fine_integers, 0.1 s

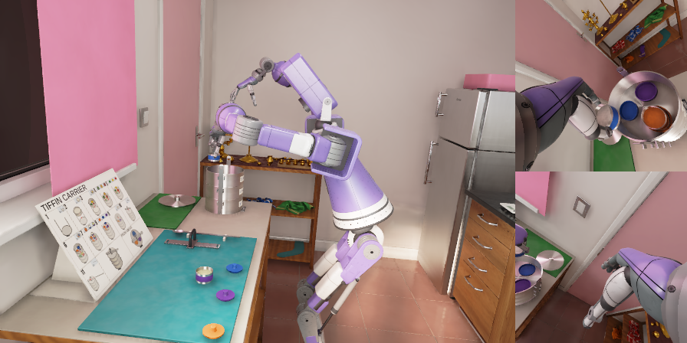R 464 -370 480, 0 0 -100, 100 0 0, 96, tips 15 -12 123, 21 106 124, 4 106 125, -13 107 122. L 545 -81 268, 22 9 -97, -33 94 1, 29, tips 15 -17 124, 15 -78 126, 6 -44 63, -10 -42 56. Base. Camera 197 1581 623, 9 -97 -24, -99 -10 6
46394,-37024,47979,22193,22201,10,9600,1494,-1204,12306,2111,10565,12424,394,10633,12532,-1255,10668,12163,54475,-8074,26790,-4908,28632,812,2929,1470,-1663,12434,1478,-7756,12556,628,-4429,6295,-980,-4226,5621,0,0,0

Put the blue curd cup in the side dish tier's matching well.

46374,-36997,47996,22196,22206,21,9600,1492,-1200,12307,2112,10562,12425,393,10631,12533,-1256,10666,12164,54584,-11526,23363,-3162,28829,481,1444,1621,-3851,12025,1718,-5509,12121,628,-4431,6287,-975,-4146,5675,4,-5,0
